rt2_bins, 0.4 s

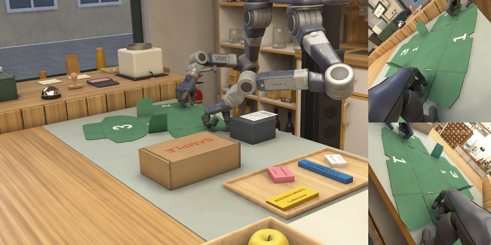R 426 -187 800, 8 7 -99, 70 71 11, 30, tips 15 16 107, 16 78 107, 6 43 74, -10 40 66, -22 39 60. L 425 185 799, 7 -7 -99, -70 70 -10, 30, tips 15 -16 107, 16 -78 108, 6 -44 75, -10 -40 66, -21 -39 59. Base. Camera 956 1789 1338, -24 -93 -28, -96 26 -5

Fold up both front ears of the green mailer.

0 129 134 128 128 128 128 175 128 128 128 128 128 128 128 128 128 128 128 128 128 128 128 128 122 128 128 128 128 174 128 128 128 128 128 128 128 128 128 128 128 128 128 128 128 128 128 128
